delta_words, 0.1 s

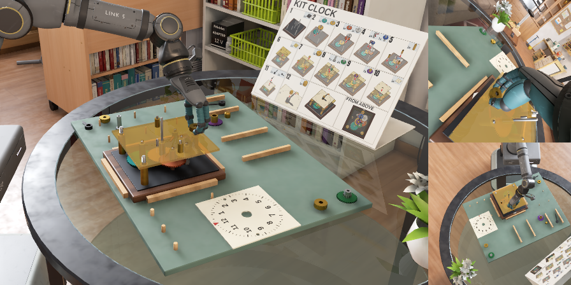R -25 551 1049, 0 100 2, 55 1 -84, 18, tips 12 23 104, 21 54 105, 5 54 105. Base. Camera 649, 1 49 87, 100 -3 0

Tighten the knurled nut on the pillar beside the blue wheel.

R right 1 up 1 tipnear 1 cw 26 close 15t503517495i499493498m500493497 B500500500
